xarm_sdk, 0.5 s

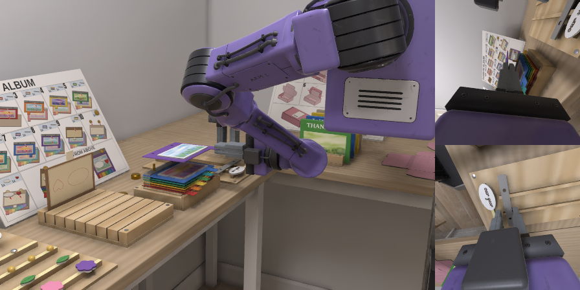R 447 -253 33, 0 0 -100, 100 -10 0, 24. L 410 -110 76, 99 -10 -3, -3 0 -100, 1. Base. Camera -8 974 400, 35 -90 -26, -93 -37 1
right.set_servo_cartesian([446.5, -253.0, 32.8, 179.9, -0.1, 84.4])
right.set_gripper_position(214)
left.set_servo_cartesian([410.2, -109.8, 76.5, -91.7, 0.0, -95.6])
left.set_gripper_position(6)
base.move(0.0, 0.0, 0.0)

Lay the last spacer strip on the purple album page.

right.set_servo_cartesian([446.3, -252.9, 32.6, 180.0, -0.1, 84.4])
left.set_servo_cartesian([409.0, -108.7, 56.0, -89.9, 0.2, -95.4])
left.set_gripper_position(0)
